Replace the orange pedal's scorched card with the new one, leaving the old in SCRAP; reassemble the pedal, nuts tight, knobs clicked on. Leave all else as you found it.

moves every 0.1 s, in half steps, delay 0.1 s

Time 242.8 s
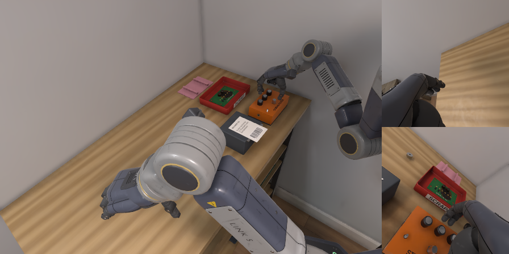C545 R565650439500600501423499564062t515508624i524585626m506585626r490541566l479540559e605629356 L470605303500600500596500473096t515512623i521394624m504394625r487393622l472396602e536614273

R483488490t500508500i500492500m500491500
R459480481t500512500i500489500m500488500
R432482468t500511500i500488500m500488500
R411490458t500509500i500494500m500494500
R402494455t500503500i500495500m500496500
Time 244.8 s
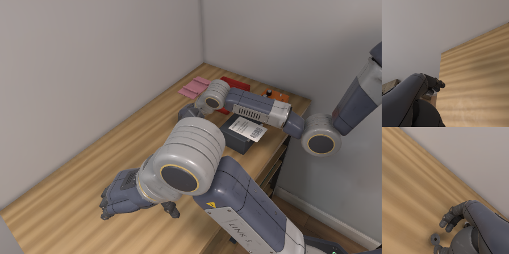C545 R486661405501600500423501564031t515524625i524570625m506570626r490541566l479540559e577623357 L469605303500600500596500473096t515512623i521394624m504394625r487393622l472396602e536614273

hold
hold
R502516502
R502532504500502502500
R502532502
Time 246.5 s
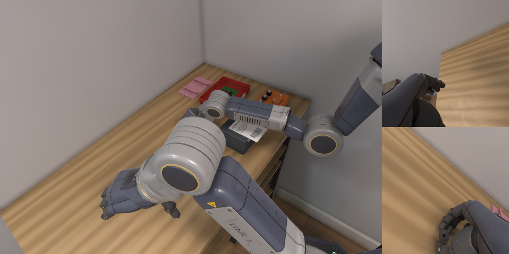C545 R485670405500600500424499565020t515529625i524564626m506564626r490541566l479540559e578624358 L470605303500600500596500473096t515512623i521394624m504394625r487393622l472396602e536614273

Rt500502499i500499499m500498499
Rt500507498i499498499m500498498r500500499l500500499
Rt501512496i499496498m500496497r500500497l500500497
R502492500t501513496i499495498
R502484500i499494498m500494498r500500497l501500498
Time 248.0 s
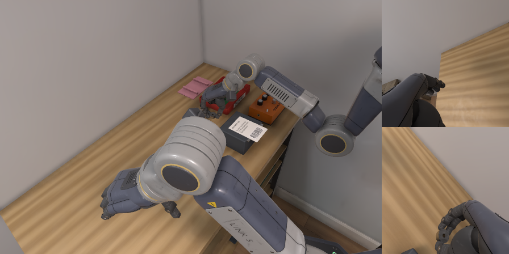C545 R510648412499600500406499535017t515531624i524563625m506562625r490542557l478541551e589627360 L470605303500600500596500473096t515512623i521394624m504394625r487393622l472396602e536614273

R606498528500462500500
R608500528498462500500
R608498528498464498500
R608498528500466498500
R606498526500468498500
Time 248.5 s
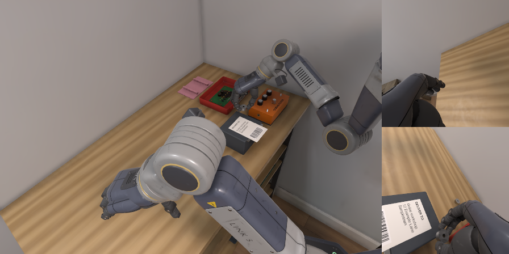C545 R539647419500600500400500501017t515531624i524563625m506562625r490542556l478541551e597629361 L470605303500600500596500473096t515512623i521394624m504394625r487393622l472396602e536614273

R599498525500470498500
R581498521500472500500
R560500515498476500500
R533500508498486498500
hold
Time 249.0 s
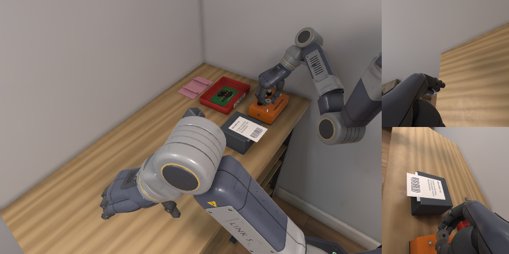C545 R560647425499600500403499476017t515531624i524563625m506562625r490542556l478541551e594628367 L470605303500600500596500473096t515512623i521394624m504394625r487393622l472396602e536614273

R502498498
hold
hold
hold
hold
R502518500
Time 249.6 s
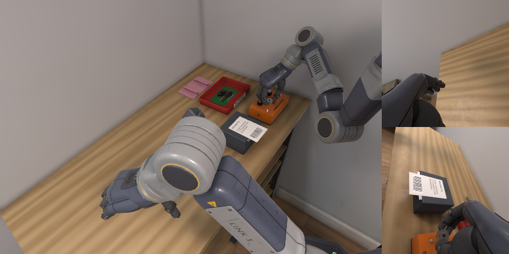C545 R561647425500600499403500475017t515531624i524563625m506562625r490542556l478541551e594628368 L470605303500600500596500473096t515512623i521394624m504394625r487393622l472396602e536614273

R502534498
R502534498
R502526498
R502518498
R502510500
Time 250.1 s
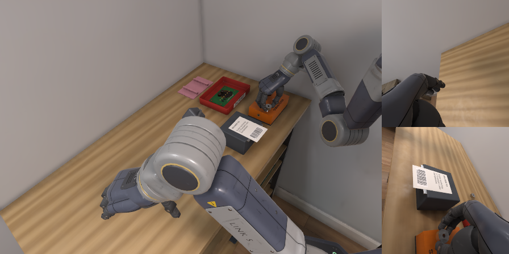C545 R561654425500600499403500475017t515531624i524563625m506562625r490542556l478541551e596628366 L470605303500600500596500473096t515512623i521394624m504394625r487393622l472396602e536614273

R502504498
hold
hold
R502500500500510500500
R502500500500528500500
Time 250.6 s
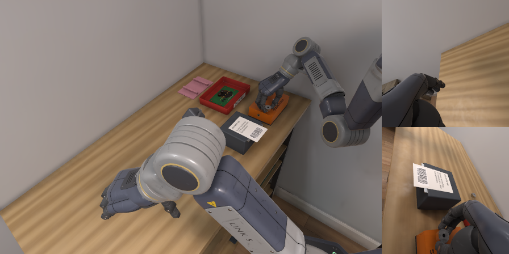C545 R561655425500600499403500476017t515531624i524563625m506562625r490542556l478541551e596628365 L470605303500600500596500473096t515512623i521394624m504394625r487393622l472396602e536614273

R504500498502560500500
R504500498502588498500
R504500498500596500500
R504500500500594502500
R504500498500592500500
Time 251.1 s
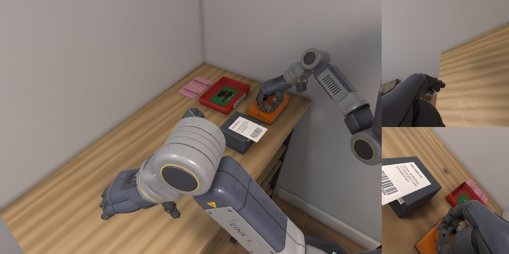C545 R561655425501600499406501534017t515531624i524563625m506562625r490542556l478541551e612629352 L470605303500600500596500473096t515512623i521394624m504394625r487393622l472396602e536614273

R502500498502588500500
R502502498502588500500
R502500498500588500500
R502500498500590500500
R502502500500596500500
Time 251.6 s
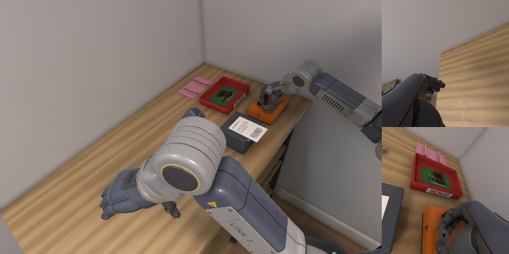C545 R561656425500600499470501596017t515531624i524563625m506562626r490542556l478541551e624627348 L470605303500600500596500473096t515512623i521394624m504394625r487393622l472396602e536614273

R502502500500602498500
R502500500500604498500
R502500500500594500500
R502500500500556500500
hold
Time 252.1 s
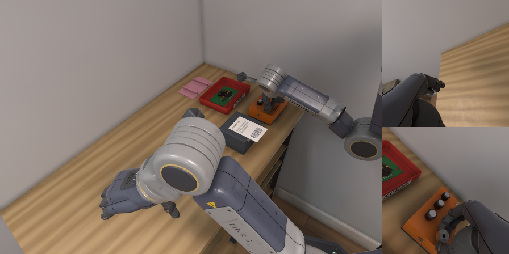C545 R561656425500600500555500584017t515530624i524562625m506561625r490542556l478541551e608630358 L469605303500600500596500473096t515512623i521394624m504394625r487393622l472396602e536614273

R502500500500502500500
Rt503512497r500501500
R502500500
Rt502508498i499496499m500496498
R500498498500494500500t500502500i500499500m500499500r500499500
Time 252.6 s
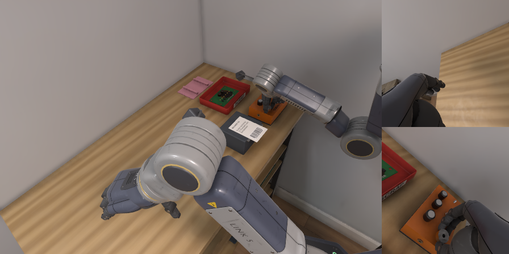C545 R561656425500600500557500582017t515530624i524562625m506561625r490543556l478541551e606630359 L470605303500600500596500473096t515512623i521394624m504394625r487393622l472396602e536614273

R500496498500478500500t499499500i500501500m500501500
R500498498498442500500t499498500i500502500m500502500
R502498498498408500500t500497500i500503500m500503500
R502498498500394502500m500503500
R502498498500394502500
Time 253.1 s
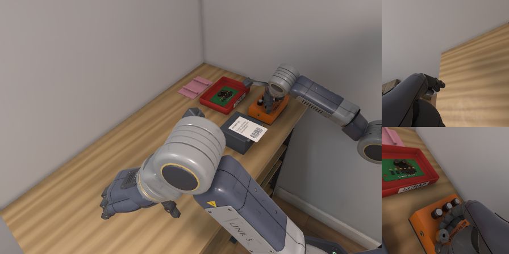C545 R561655424501600499510501600023t515527624i524566625m506565626r490542556l478541551e615629354 L470605303500600500596500473096t515512623i521394624m504394625r487393622l472396602e536614273

R502498500500402502500m500501500
R502498500500410502500m500502500r500500502l500499501
R502498500502412502500
R502500500502412502500l500500501
R502500500500410500500
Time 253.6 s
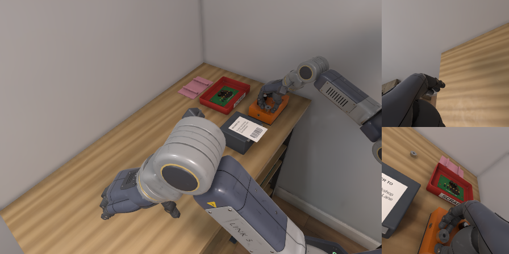C545 R561655424501600500429501570026t515526625i524567626m506567626r490542558l478541552e622627347 L470605303500600500596500473096t515512623i521394624m504394625r487393622l472396602e536614273

R502498500500404500500r500500502l500500502
R500498500500396502500r500498503
R500498500500392502500r500498504l501498505
R500498500500394500500r500498504l501499504
R502498500498430500500i499501500l500500503
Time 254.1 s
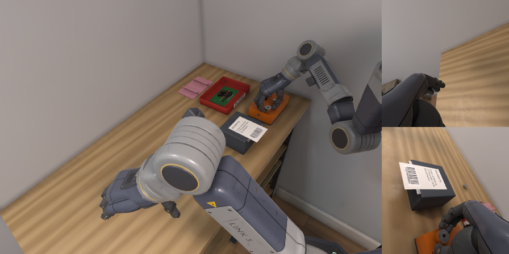C545 R561655425500600500401500484026t515526625i524567626m506568626r490540562l478539556e601629360 L469605303500600500596500473096t515512623i521394624m504394625r487393622l472396602e536614273

R504496498498474500500r500500502l500500502
Rr500500502
hold
R502500498r500501501l501500501
Rr500501501
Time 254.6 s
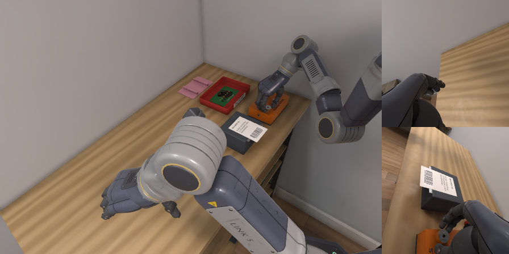C545 R561655425499600499407499463027t515526625i523568626m506568626r490539565l478539559e594628368 L470605303500600500596500473096t515512623i521394624m504394625r487393622l472396602e536614273

R500502500
R500502500
hold
hold
R502498498t500504500i500496500m500496500
R502496498502502500500t500504499i500498499m500498499
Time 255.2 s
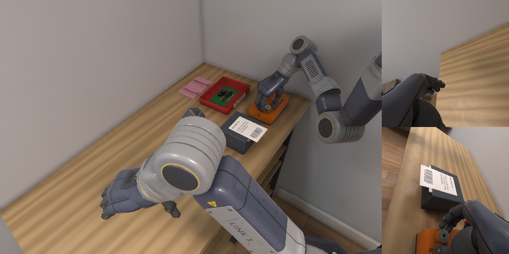C545 R561656425500600499407499463026t515526625i523568626m506568626r490540566l479539559e594628368 L470605303500600500596500473096t515512623i521394624m504394625r487393622l472396602e536614273

R502496498500508500500t501509498i500496499m500495498r500500498l500500499
R502498498500518500500t500502500i500498500m500498500r499500500l500499500
R502500498500554498500t501507498i500495499m500496499r500500499l500500499
R504500496500590498500t501513496i499493498m500494498r500500497l500500497
R504498496502600500500t502516495i499492498m500493497l501500497
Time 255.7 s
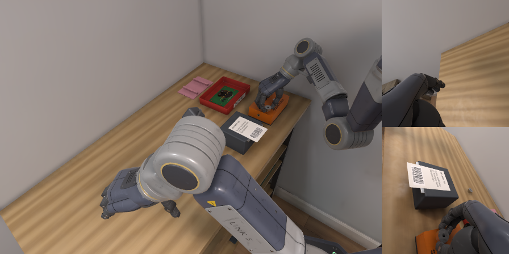C545 R561656425501600499400501493018t514531624i524564625m506563625r490540565l479539559e598629363 L470605303500600500596500473096t515512623i521394624m504394625r487393622l472396602e536614273

R502498496502598502500r500500497l501501497
R502498496500594502500t504514496r500500497l501501498
R500498496500592500500l500500498
R500500496500590500500i498492497m499493497r500500497l500500498
R500500496502588500500
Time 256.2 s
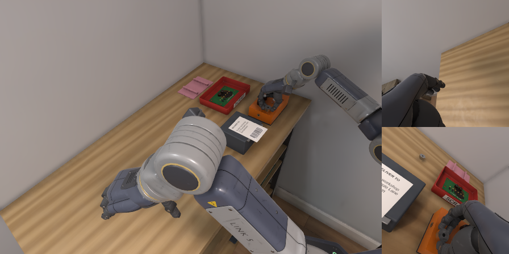C545 R561656425501600499432501573016t514532624i524564625m507563625r490540560l479540554e621628348 L470605303500600500596500473096t515512623i521394624m504394625r487393622l472396602e536614273

R500500496502588500500t504514496r500501497l500501498
R500498498502594500500
R498498500500600498500
R498498500500606498500i499491498r500501499l500501499
R500498500502610498500
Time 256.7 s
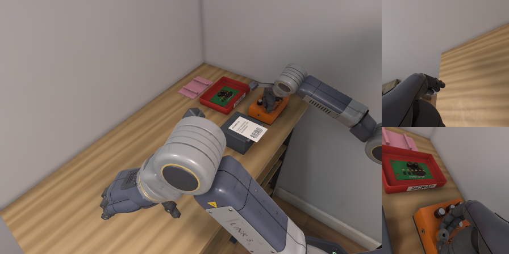C545 R561656424500600499514501599016t514532624i523564625m506562624r490541557l478541552e619629352 L470605303500600500596500473096t515512623i521394624m504394625r487393622l472396602e536614273

R500498500502582498500
R500498500500538498500m500494498r499502499
R502498500500510500500
hold
Rt504514496i499492498m500495498
